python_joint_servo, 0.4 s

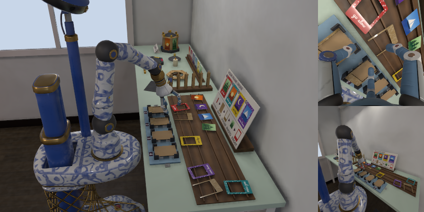R joints -31 2 9 122 -21 41 117, 416 230 80, 34 -2 -94, 42 -89 17, 79, tips 0 -48 147, 41 23 147, -41 24 147. Torso joints 439. Base. Camera 208 -1093 895, 9 85 -52, 99 -11 0
arm.servo_j([-0.538, 0.043, 0.157, 2.137, -0.359, 0.715, 2.049])
arm.gripper.move(0.079)
arm.move_thumb(0.000, -0.048, 0.147)
arm.move_index(0.041, 0.023, 0.147)
arm.move_middle(-0.041, 0.024, 0.147)
torso.move(0.439)
base.move(0.000, 0.000, 0.000)

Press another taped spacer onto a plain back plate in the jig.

arm.servo_j([-0.537, 0.040, 0.155, 2.139, -0.357, 0.714, 2.046])
arm.move_thumb(0.000, -0.047, 0.147)
base.move(0.000, 0.036, 0.001)
